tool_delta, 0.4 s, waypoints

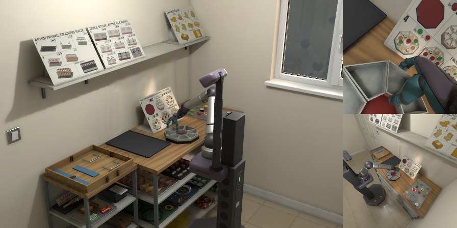R 8 1360 3064, -1 100 -1, -79 0 61, 75, tips 15 2 125, 24 93 126, 6 92 125, -10 43 56, -22 42 51. Base. Camera 1406, 0 37 93, 100 0 0

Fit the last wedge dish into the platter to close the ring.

R500501503500500500485t501522499i500491500m499487499r500499500l500500500 B500500500
